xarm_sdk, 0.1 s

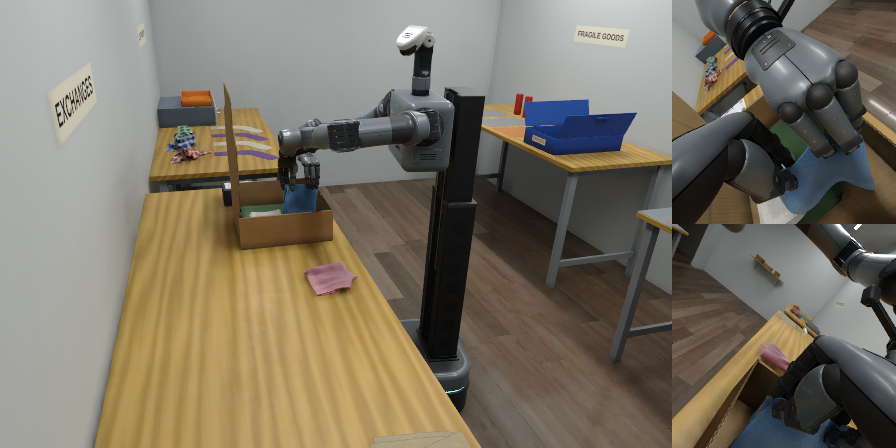R 419 -71 185, -5 32 -94, -14 93 33, 2, tips 13 31 123, 24 48 124, 6 53 126, -13 49 121. L 509 -58 187, -3 12 -99, -16 98 13, 4, tips 17 -35 124, 24 -55 125, 6 -55 125, -13 -48 121. Base. Camera 544 1791 860, -10 -91 -41, -99 11 1
right.set_servo_cartesian([419.0, -71.0, 185.1, 160.9, -0.1, -171.5])
right.set_gripper_position(21)
right.move_thumb(13.4, 31.4, 123.1)
right.move_index(23.5, 47.8, 123.9)
right.move_middle(5.6, 52.7, 125.8)
right.move_ring(-12.7, 49.1, 121.0)
left.set_servo_cartesian([508.6, -57.8, 186.7, 172.7, -0.5, -170.4])
left.set_gripper_position(34)
left.move_thumb(16.9, -34.9, 124.2)
left.move_index(24.2, -55.3, 125.5)
left.move_middle(5.6, -55.2, 124.8)
left.move_ring(-12.6, -47.9, 121.4)
base.move(0.0, 0.0, 0.0)

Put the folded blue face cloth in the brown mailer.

right.set_servo_cartesian([418.7, -72.7, 171.1, 159.7, -0.3, -171.6])
right.set_gripper_position(0)
right.move_thumb(20.7, 66.9, 107.2)
right.move_index(22.4, 28.4, 113.5)
right.move_middle(5.6, 39.3, 118.5)
right.move_ring(-12.8, 44.1, 118.6)
left.set_servo_cartesian([509.7, -58.8, 172.5, 171.8, -0.2, -170.4])
left.set_gripper_position(0)
left.move_thumb(21.4, -71.6, 106.5)
left.move_index(22.3, -33.0, 115.3)
left.move_middle(5.6, -42.8, 118.9)
left.move_ring(-13.1, -48.1, 121.1)
